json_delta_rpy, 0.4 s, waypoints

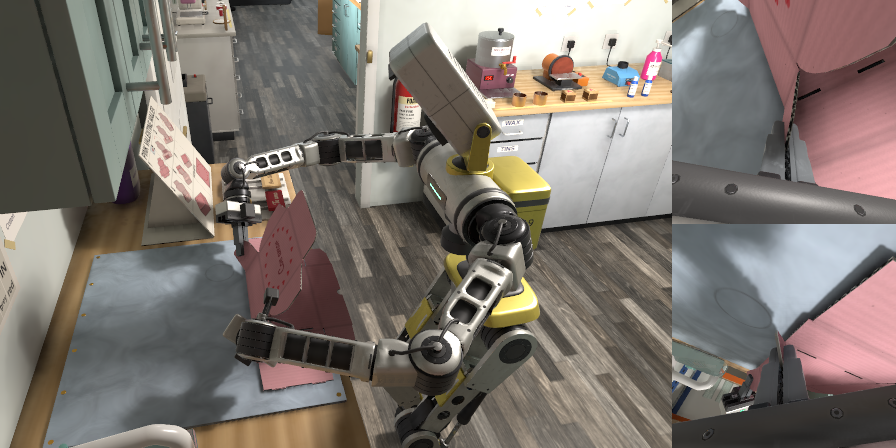R 551 -131 41, 1 71 -70, -76 -45 -47, 2. L 544 183 41, 4 -71 -70, -77 42 -47, 2. Base. Camera 537 993 842, -16 -82 -55, -98 19 1

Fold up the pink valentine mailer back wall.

{"right": {"position": {"x": -11.1, "y": 14.4, "z": 8.0}, "rotation": {"roll": -24.6, "pitch": -26.0, "yaw": 23.2}, "grip": 0.00}, "left": {"position": {"x": -11.1, "y": -14.3, "z": 7.0}, "rotation": {"roll": 25.1, "pitch": -25.1, "yaw": -23.3}, "grip": 0.00}, "base": {"forward": -0.1, "left": 0.0, "turn_left": 0.0}}
